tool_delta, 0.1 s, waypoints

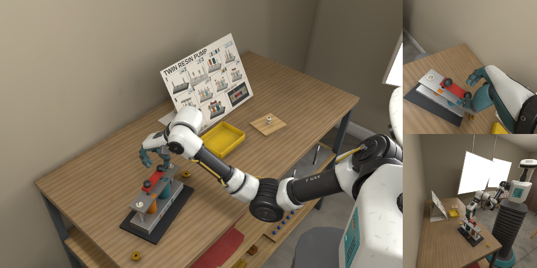R -139 864 829, 0 100 -1, -91 0 42, 38, tips 15 20 124, 23 73 125, 7 74 125, -10 40 66, -21 39 60. Base. Camera 1061, 0 66 75, 100 0 0

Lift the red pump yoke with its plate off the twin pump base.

R513501507500499506500t500500500r500500500l500500500 B500500500
